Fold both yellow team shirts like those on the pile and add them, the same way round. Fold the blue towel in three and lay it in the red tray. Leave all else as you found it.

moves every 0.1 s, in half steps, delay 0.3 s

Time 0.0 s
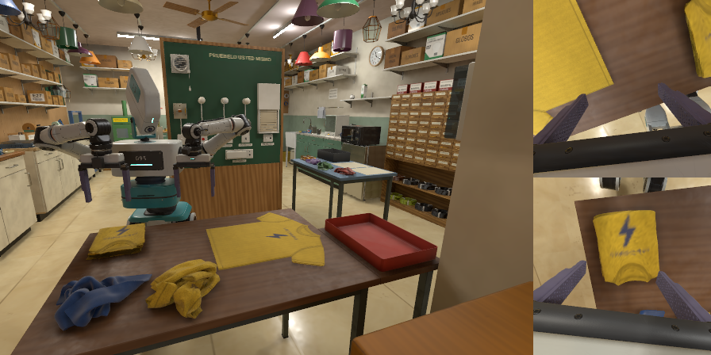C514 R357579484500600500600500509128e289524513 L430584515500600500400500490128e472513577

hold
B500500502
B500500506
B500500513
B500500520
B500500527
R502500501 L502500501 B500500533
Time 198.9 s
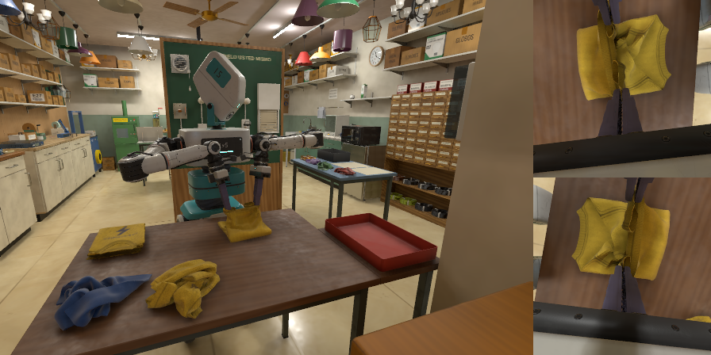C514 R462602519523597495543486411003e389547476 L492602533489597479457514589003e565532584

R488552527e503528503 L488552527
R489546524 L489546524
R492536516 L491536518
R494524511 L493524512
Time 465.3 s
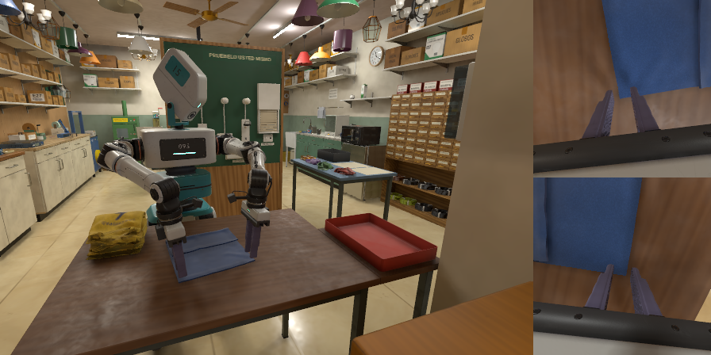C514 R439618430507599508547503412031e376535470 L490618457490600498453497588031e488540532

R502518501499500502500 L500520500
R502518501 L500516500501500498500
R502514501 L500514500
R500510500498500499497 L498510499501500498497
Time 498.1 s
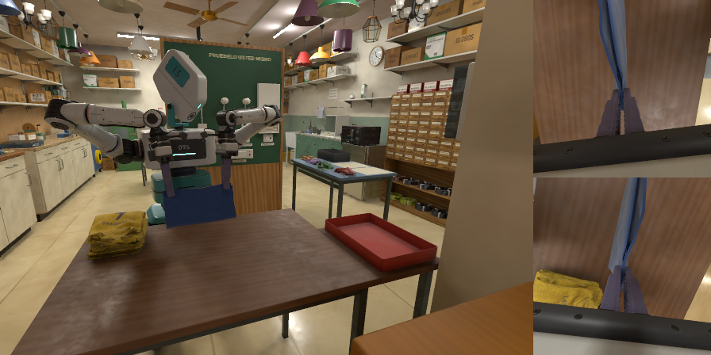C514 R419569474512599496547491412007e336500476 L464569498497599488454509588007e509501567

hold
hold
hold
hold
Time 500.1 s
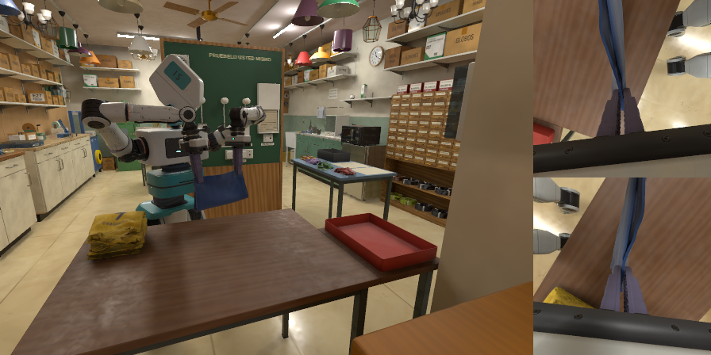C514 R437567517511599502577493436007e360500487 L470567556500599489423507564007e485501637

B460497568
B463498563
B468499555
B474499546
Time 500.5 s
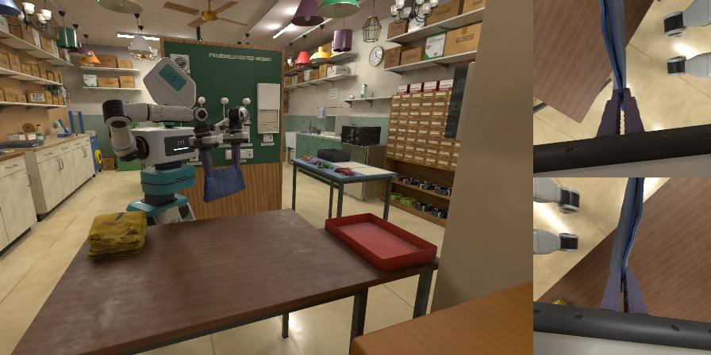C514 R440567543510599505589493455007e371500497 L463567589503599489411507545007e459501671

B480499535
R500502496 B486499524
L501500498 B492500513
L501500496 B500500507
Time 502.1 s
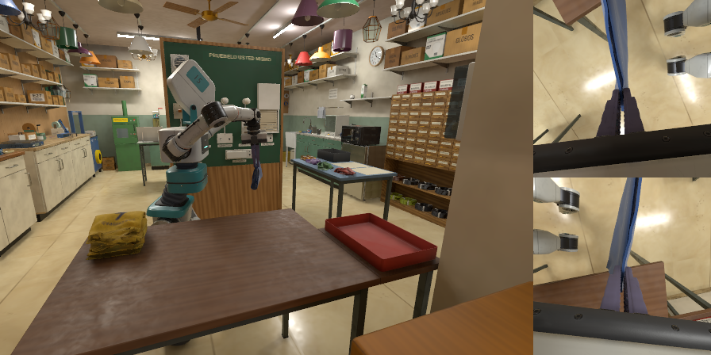C514 R499567598506599510599493508006e465500523 L495567649508599493401507492007e450501718

B544503552
B535501541
B524500528
R497498497 L499498497 B513500515
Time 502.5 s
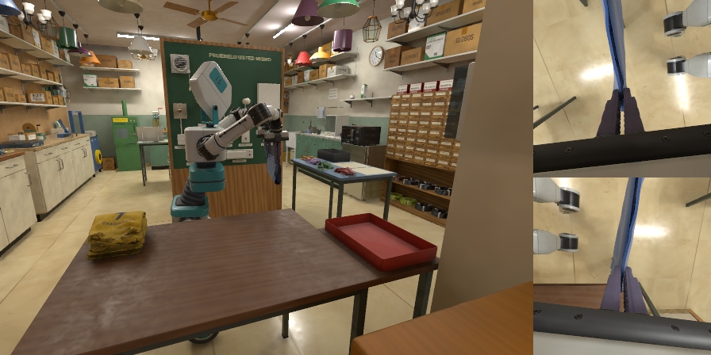C514 R524567624504599510596493526006e504500544 L510567674509599494404507474007e452501732

R498498495 L500498496 B505500504
B507500499
B515500499
B526500501
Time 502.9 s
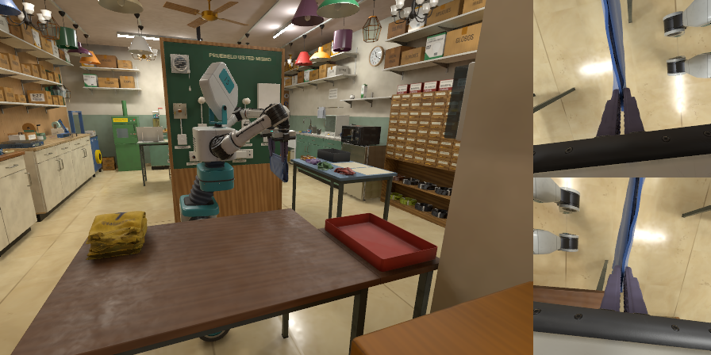C514 R530567632504599511595493532006e515500551 L514567681509599494405507469007e453501736

B534500501
B541500501
B548500500
B554500500
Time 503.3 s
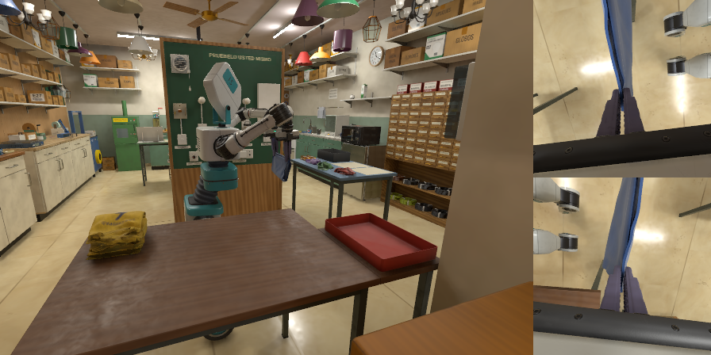C514 R539567635504599511595492532006e524500554 L523567684509599495405507469007e463501739

B559500501
B563500501
B566500501
B569500501
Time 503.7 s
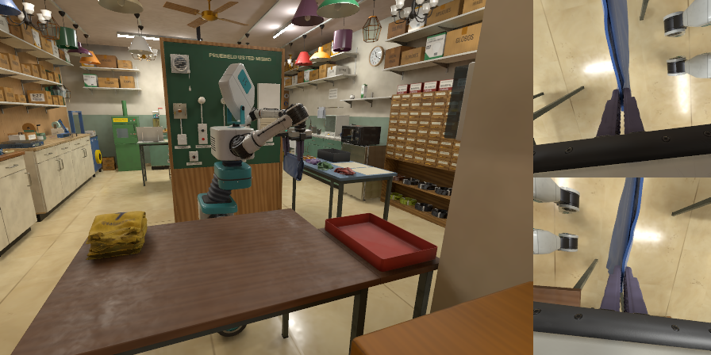C514 R561567643504599511595493532006e545500562 L545567692509599495405507468007e484501747

B570500501
B570500501
B569500501
B568500500
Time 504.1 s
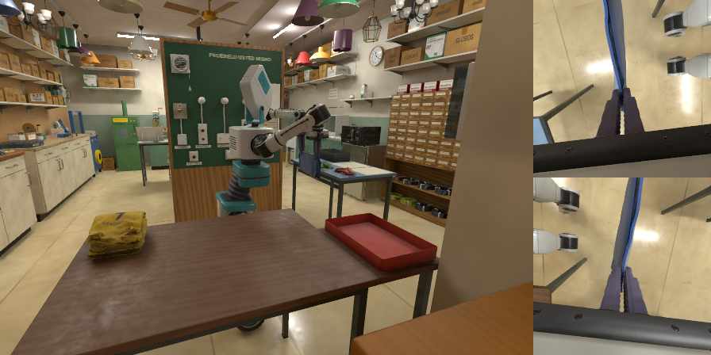C514 R589567654504599511594493532006e574500572 L573567702509599495405507468007e512501757

B565500500
B561500501
B555500501
B550500501
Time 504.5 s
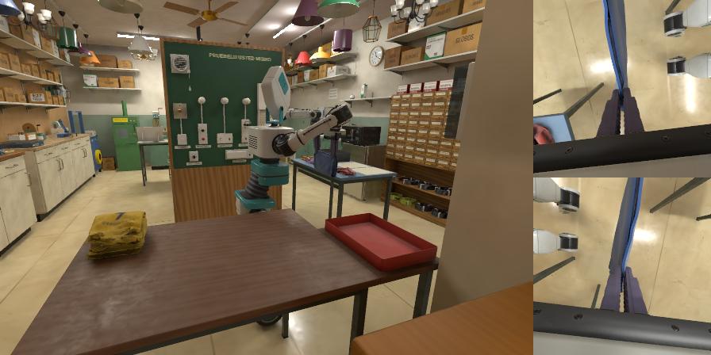C514 R614567663504599511594493532006e595500580 L597567711509599495405507468007e533501765

B543500500
B536500500
B529500500
B521500501
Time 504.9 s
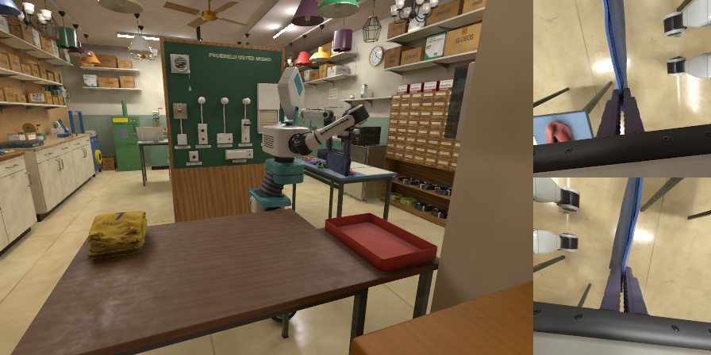C514 R638567672504599511594493532006e623500590 L622567720509599495406507468007e560501775

B512500500
B505500499
B506500493
B514500484
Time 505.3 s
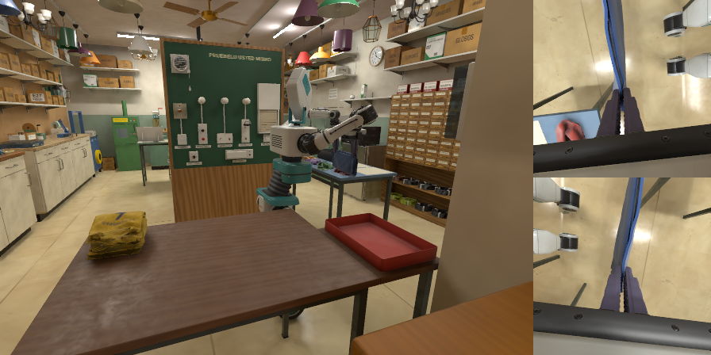C514 R647568675504599511594493532006e631500593 L630568723509599495406507468007e568501778

B525500472
B534499462
R503502499 B542498453
L501500498500500500500 B549497445
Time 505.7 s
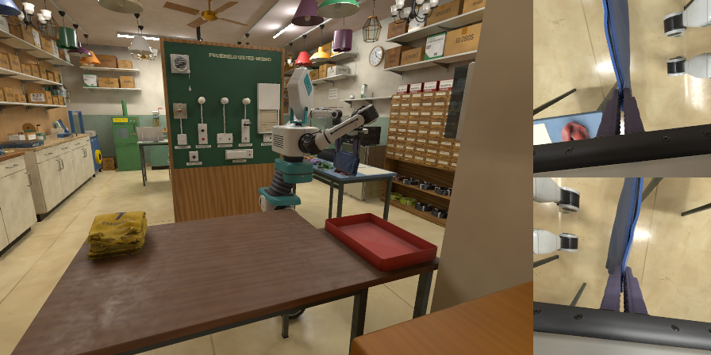C514 R652567672505599511596492528006e634500591 L638567721509599494404507472007e580501778

B555497438
L503502499 B560497432
R501500498 L501500498500502500500 B564496427
R499500497499502502500 L501500498 B567495423
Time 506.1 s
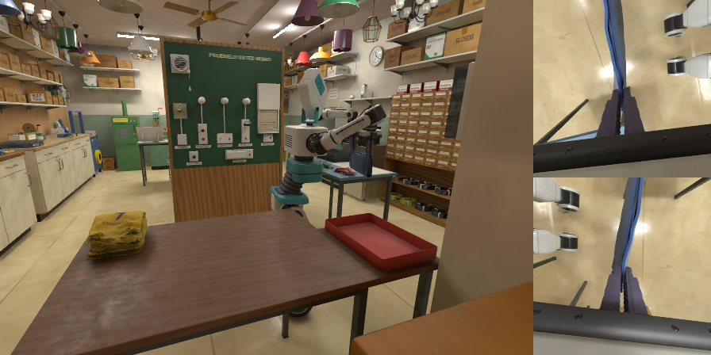C514 R672567658506599510599492512006e640500582 L666567709508599493401507488007e617501775

B569495421
B569495421
R501500498 B568495423
B566495425
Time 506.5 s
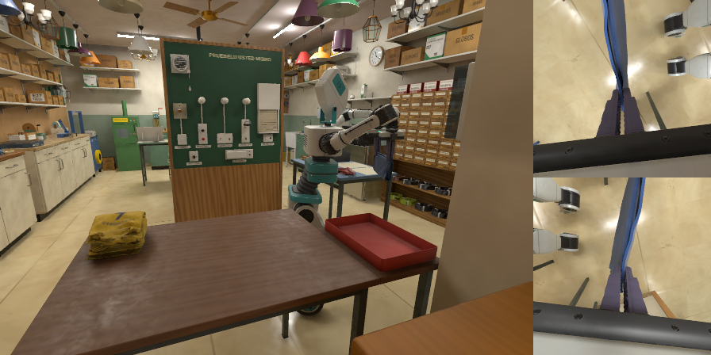C514 R694567634508599508599493489006e646500567 L701567685506599491401507511007e669501761

B562496429
B557496434
B552497441
B545498448
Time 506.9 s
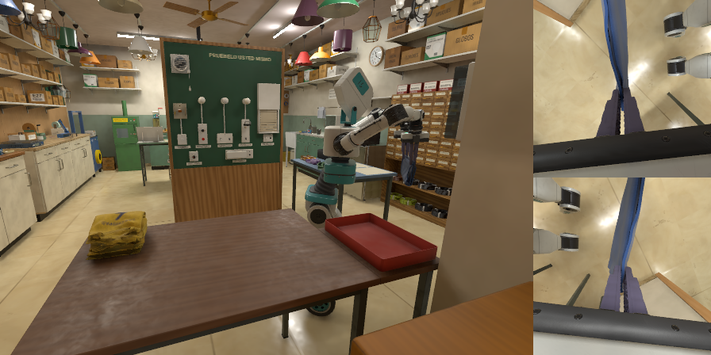C514 R712568605509599506594493467006e649500551 L729567653504599490406507534007e715501735

R499500502 L499500502 B538499457
B529499466
R499498502 B520499476
R499498502 L499498502 B511500487
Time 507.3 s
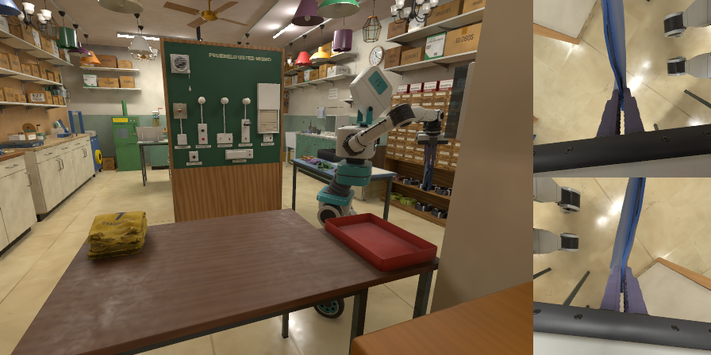C514 R719568583510599505587493452006e649500540 L744568628502599490413507548007e743501710

R499498504498500499500 L499498504 B504500495
B502500492
B505500482
R500500496 B508500471
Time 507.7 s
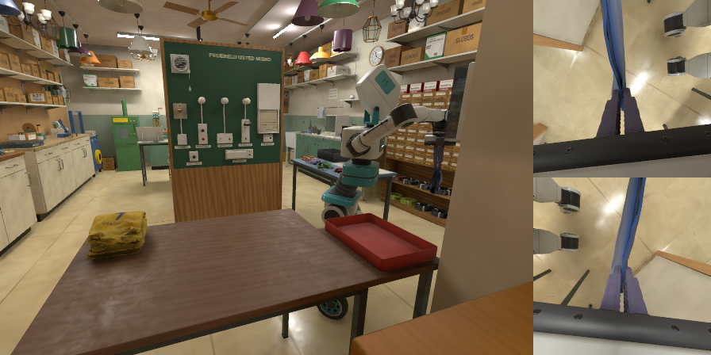C514 R721568577510599504585493448006e648500537 L748568620502599489415507552007e750501703

B511500462
B514500453
L498500499 B516499444
B518499437
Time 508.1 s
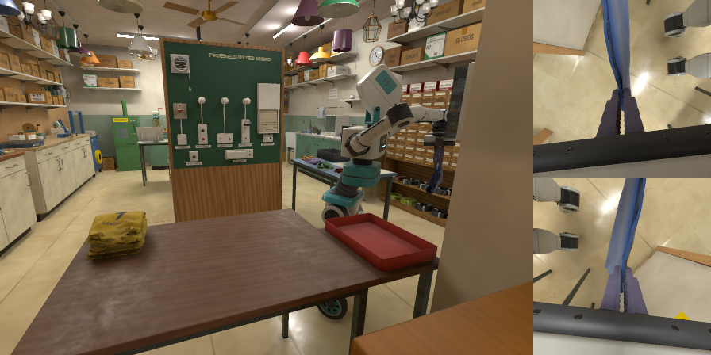C514 R716567570511599503581493442006e641500535 L747567611501599489420507559007e756501693

R497500497 L499500497 B520499432
R498500499 B521499427
B521498423
R498500499500502500500 B522498421
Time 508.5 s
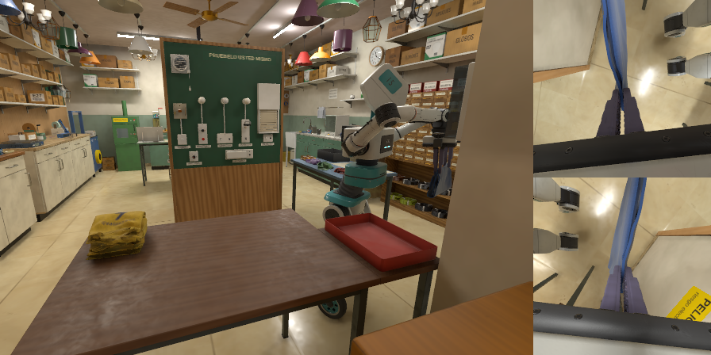C514 R705567553511599501569493428006e625500533 L743567588499599489432507573007e767501666

B522498420
B522499421
R500500500 B522499422
B521498425
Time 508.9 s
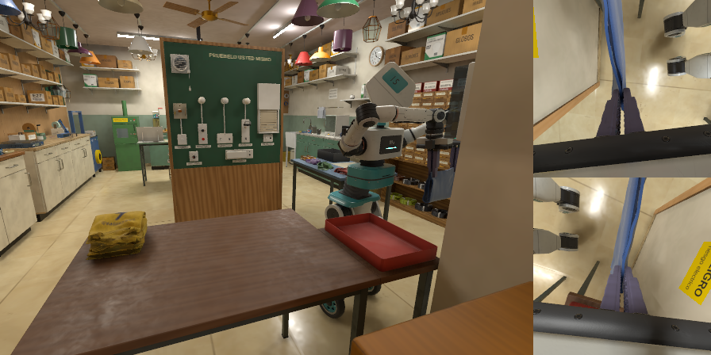C514 R686567535511599498549493413006e604500535 L731567560496599490451507587007e774501630

B520498430
B518499436
B516500442
B514499449
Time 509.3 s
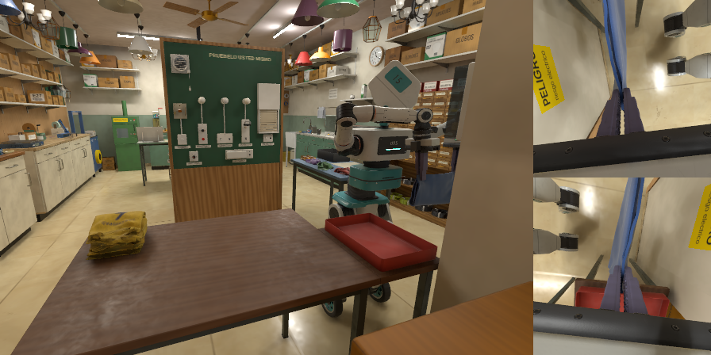C514 R665567523510599496528493404006e584500541 L714567537494599491472507596007e772501596

B512499458
R500500500500500500500 B509500468
B506500478
R504498501 L504498501 B503500488
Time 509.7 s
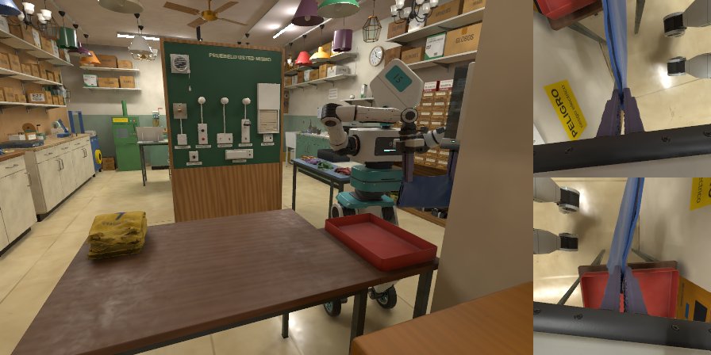C514 R650567518510599494514493401006e575500547 L701567525493599492486507599007e767501577

B501500495
L502500501
B501500498
B502500496
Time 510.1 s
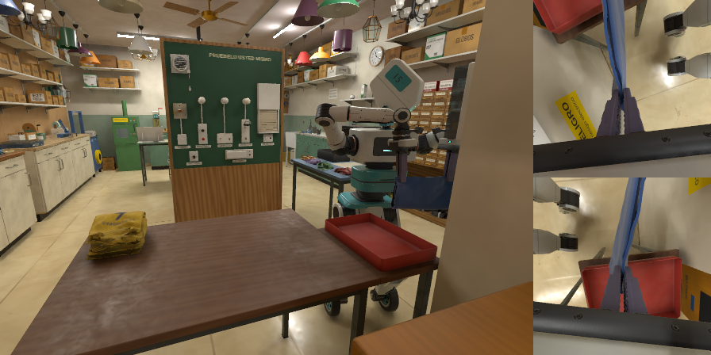C514 R645567516509599494508493401006e569500550 L695567520492599492492507599007e764501566

B502500494
B502500492
R500500500 B502500491
B503500490
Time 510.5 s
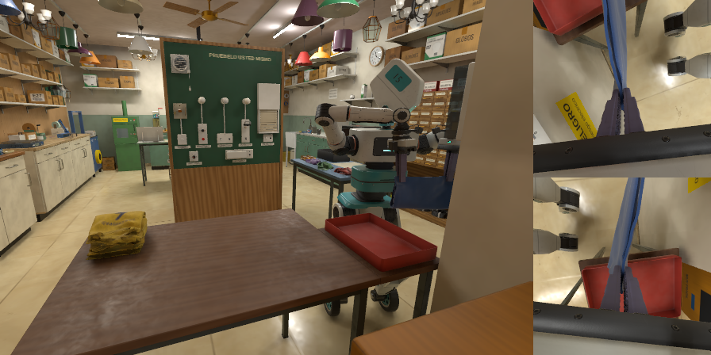C514 R644567516509599493508493401006e569500550 L695567519492599492493507599007e763501566

B504500489
B504500488
B504500486
B504500485
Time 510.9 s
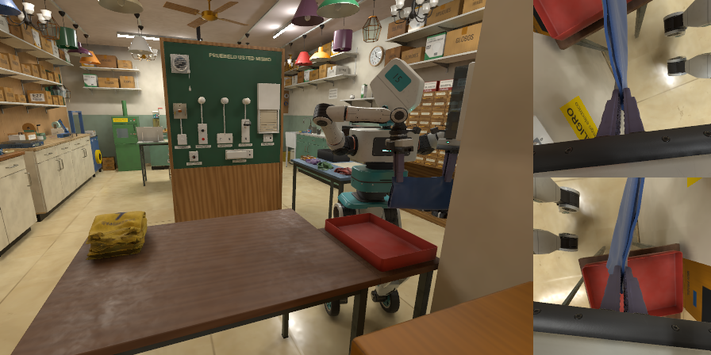C514 R640567515509599493504493400006e567500552 L691567517492599492496507600007e761501561

B504500485
R500500500 B504500485
B504500484
B505500483
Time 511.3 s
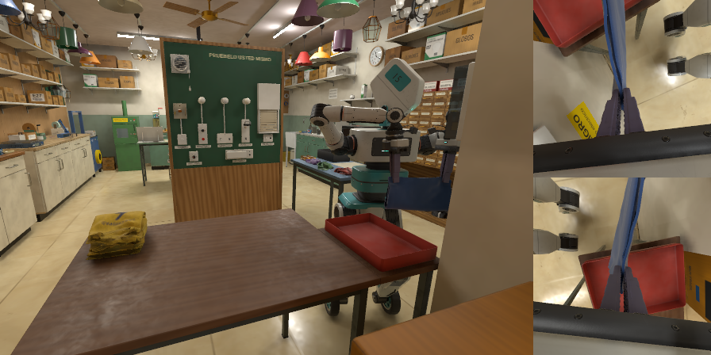C514 R636567514509599493500493400006e564500555 L687567514492599493500507600007e759501555

B505500482
B505500482
B505500482
B505500483
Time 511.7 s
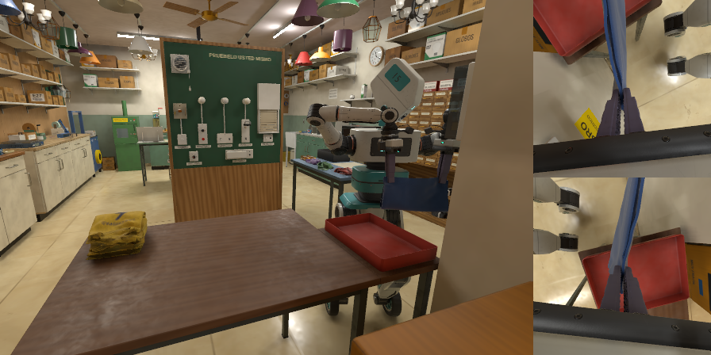C514 R631567514508599492496493400006e561500557 L682567512491599493505507600007e756501550

B505500483
B505500483
B505500483
B504500484
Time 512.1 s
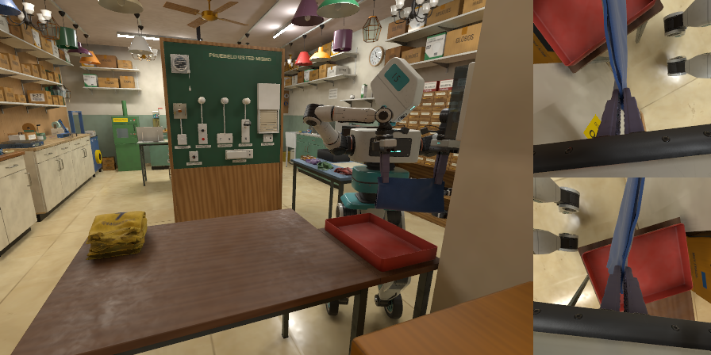C514 R625567514508599492490493401006e557500561 L675567508491599494511507599007e751501541

B504500485
B504500486
B504500486
B503499487
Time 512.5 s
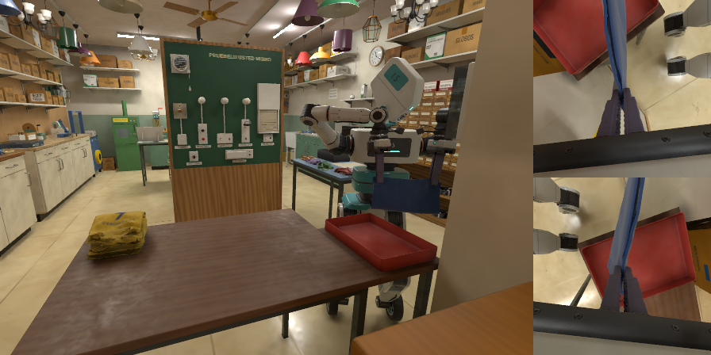C514 R619567514508599491485493401006e554500565 L670567506491599494515507599007e747501535

B503499489
B503500491
B503501491
B502500492
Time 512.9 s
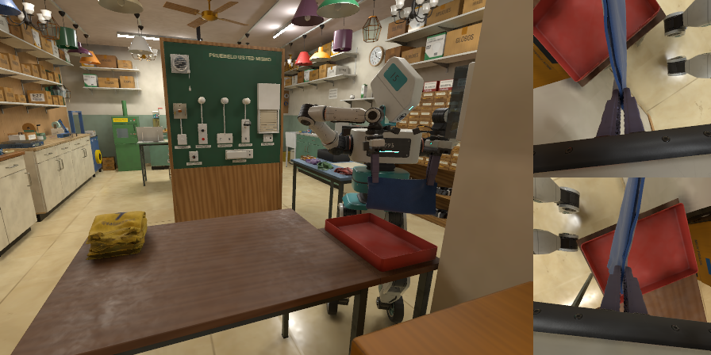C514 R615567514507599491481493402006e552500567 L665567504490599494519507598007e743501530

B501500494
B501500496
hold
B501500499
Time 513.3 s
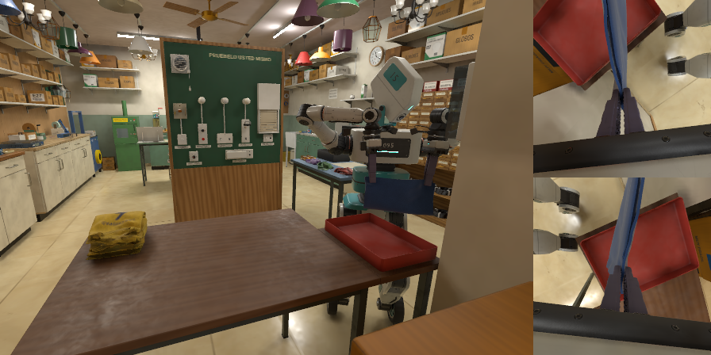C514 R613567514507599491479493403006e551500569 L662567503490599495522507597007e741501527

hold
hold
hold
hold
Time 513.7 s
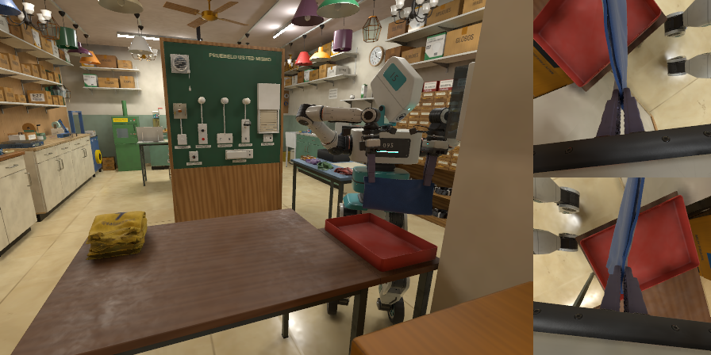C514 R612567514507599491478493403006e551500569 L662567503490599495522507597007e741501527

hold
hold
hold
hold
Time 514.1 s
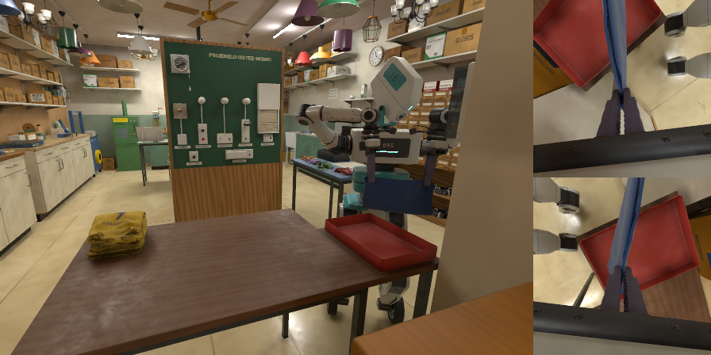C514 R612567514507599491478493403006e550500569 L662567503490599495522507597007e741501526

hold
hold
hold
hold
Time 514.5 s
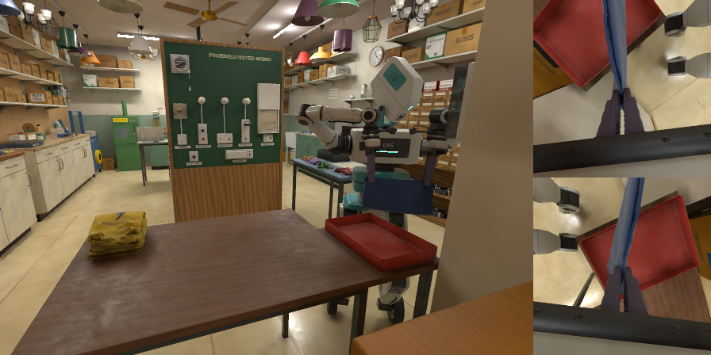C514 R612567514507599491478493403006e550500569 L662567503490599495522507597007e741501526

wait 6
R497500501497508501500 L497500497496508499500
R496500500497514501500 L493500491495514496500
R490502503497516501500 L488502487495516496500
R488504504496516500500 L484504481494516498500
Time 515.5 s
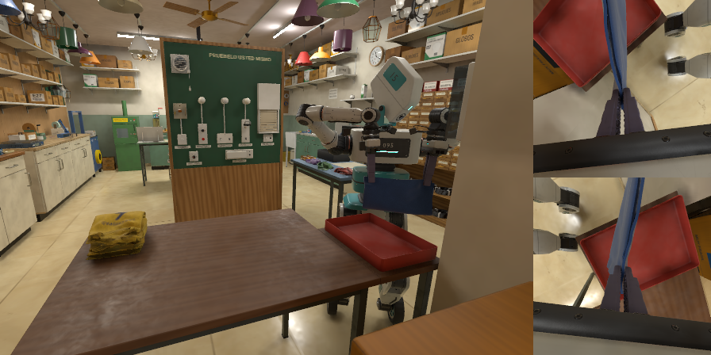C514 R612567514506599490476492403006e550500569 L662567502490599494524508597007e741501526

R488504504495518502500 L479506477493516497500
R485504505495518502500 L474504473493516495500
R483504504497516503500 L473504471493516495500
R484506503497516501500 L471506468495518496500
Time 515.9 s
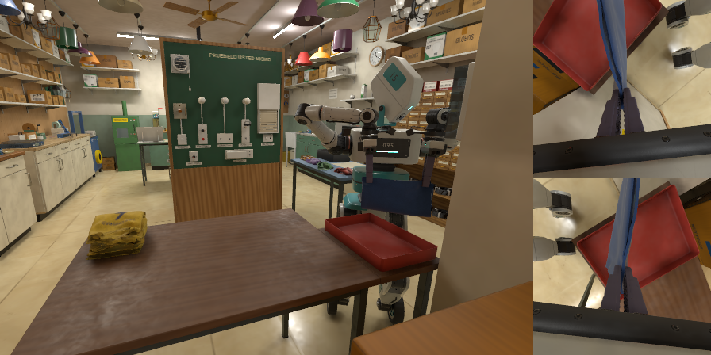C514 R610568515504599487465489407006e549499572 L658568499492599491535511593007e736502525

R487508501497516501500 L472508466497520497500
R487508501495518502500 L472510466500520496500e463508490
R485508499495518502500 L471512468504522495500e461510490
R487510495497520503500 L470514467506526496500
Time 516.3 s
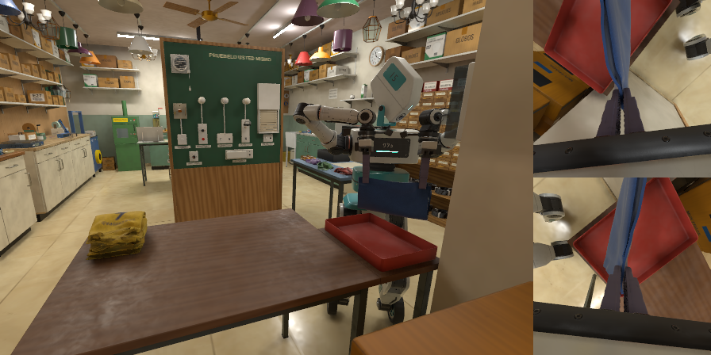C514 R607569516501599483454486412006e548499574 L652569493493598482544519588007e729502523

R489510496497520503500 L470516465506528496500
R489514494497520503500 L469520463508528495500
R489514496497520503500 L467522462513530494500
R489516494495520502500e507488503 L468526460515530493500
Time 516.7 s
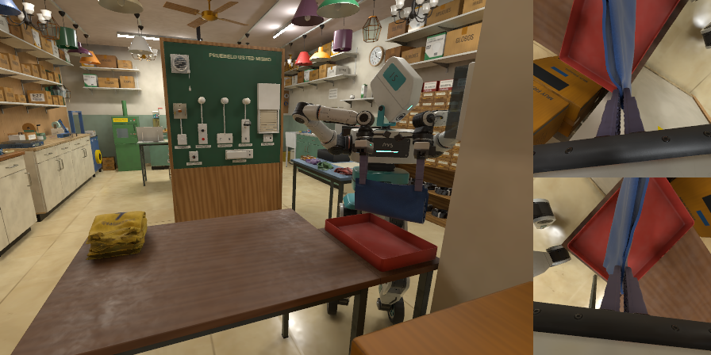C514 R604571516496598480442481421006e548498575 L645570487491596473554527580007e724502522

R490518492495520502500 L470528461518528492500
R490518492497520503500 L470530459520526493500
R489518489497520503500 L471538468527524491500
R498506489502500501500 L498508489503500499500
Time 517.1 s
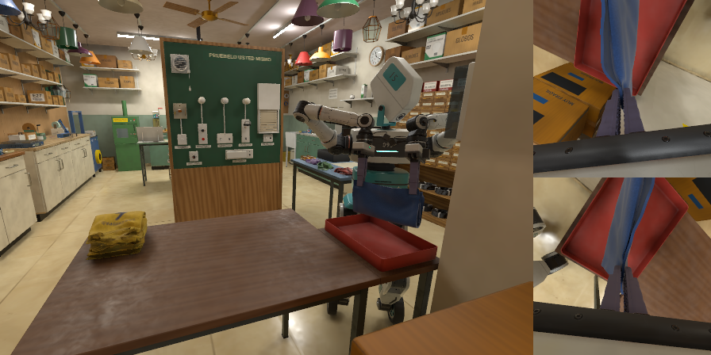C514 R602573517491597477431477431006e549496576 L637571480488592464566535566007e718503521

L501512498509500499500e497506497
hold
hold
hold
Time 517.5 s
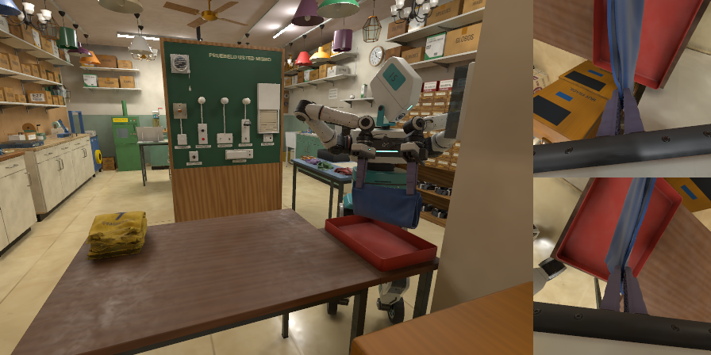C514 R602574515490596475429476434006e549496575 L632568473482584449570547553007e717500523

hold
hold
hold
hold
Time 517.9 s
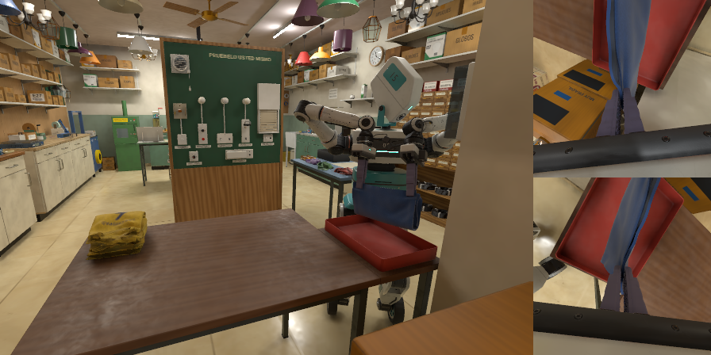C514 R601574515490597476429476434006e549496575 L632570475484588456569542559007e716503521

hold
hold
hold
hold
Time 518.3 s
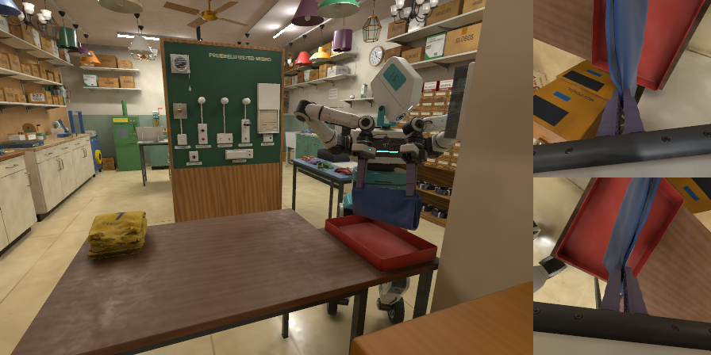C514 R601574515489597477429476434006e549496575 L632570475484588456569542559007e716503522

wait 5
R499502504498502499500 L501504503508504495500
R496500509498504499500 L499504508509506493500
R492500516498506499500 L496504518510506491500
R487498523498506499500 L492504522510506491500
R484498530496506499500 L489504530508506490500
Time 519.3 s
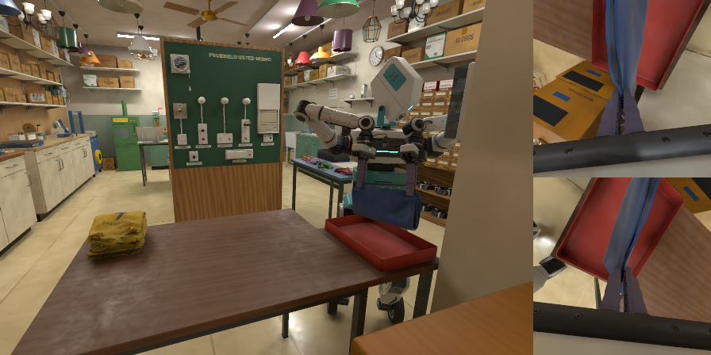C514 R601575516490597476429476434006e549496576 L632571475485589457570540559007e715503522

R484498532496506499500 L485504533505504491500
R483500534498504499500 L484506532504504491500
R483500534498504499500 L484506532504504491500
R484498530498506499500 L483506528504504491500
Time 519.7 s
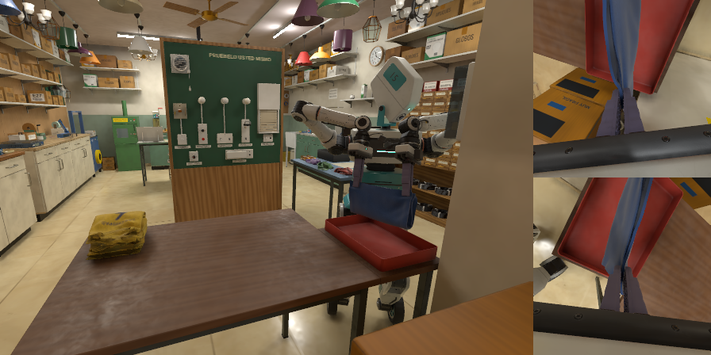C514 R599574521490596474426475438006e544497582 L630572480489592463575532558007e710503522

R485498524498506499500 L483506523504504491500
R487500517498506499500 L485506518505504491500
R489500511498506499500 L488506510505504493500
R490500505500508500500 L487506501501506496500
